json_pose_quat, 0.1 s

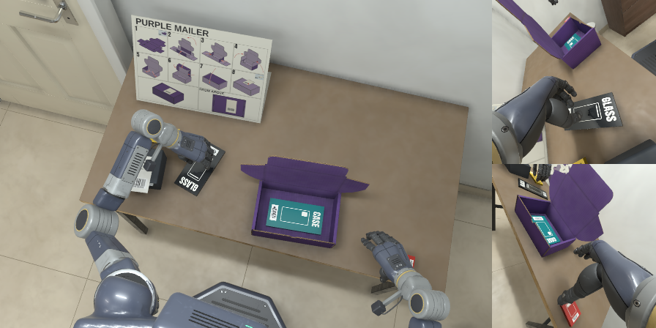R 379 -324 936, 11 9 -99, 76 63 14, 96, tips 15 -11 123, 21 102 125, 4 104 125, -13 105 122, -28 101 104. L 511 241 867, 1 1 -100, -8 100 1, 26, tips 15 -31 124, 21 -81 125, 4 -62 125, -12 -70 121, -27 -68 109. Base. Camera 107 -60 2279, 30 10 -95, 31 -95 -1
{"right": {"position": [0.379, -0.324, 0.936], "rotation": [0.030, 0.426, 0.902, 0.064], "gripper": 0.096, "thumb": [0.015, -0.011, 0.123], "index": [0.021, 0.102, 0.125], "middle": [0.004, 0.104, 0.125], "ring": [-0.013, 0.105, 0.122], "little": [-0.028, 0.101, 0.104]}, "left": {"position": [0.511, 0.241, 0.867], "rotation": [0.007, -0.039, 0.999, 0.003], "gripper": 0.026, "thumb": [0.015, -0.031, 0.124], "index": [0.021, -0.081, 0.125], "middle": [0.004, -0.062, 0.125], "ring": [-0.012, -0.070, 0.121], "little": [-0.027, -0.068, 0.109]}, "base": [0.000, 0.000, 0.000]}

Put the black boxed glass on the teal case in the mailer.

{"right": {"rotation": [0.030, 0.426, 0.902, 0.065], "thumb": [0.015, -0.011, 0.124], "index": [0.021, 0.104, 0.125], "little": [-0.028, 0.103, 0.103]}, "left": {"gripper": 0.024, "thumb": [0.015, -0.029, 0.124], "index": [0.021, -0.076, 0.125], "middle": [0.004, -0.057, 0.125], "ring": [-0.012, -0.065, 0.121], "little": [-0.027, -0.063, 0.109]}}
